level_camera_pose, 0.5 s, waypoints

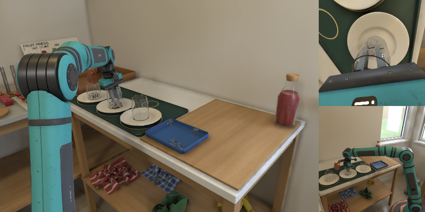R -239 443 1143, 12 99 8, -69 14 -70, 22. Camera 500, -2 40 92, 100 4 0
R440611536512599508431514430022

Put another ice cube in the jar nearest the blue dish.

R440595535512599509430515430016
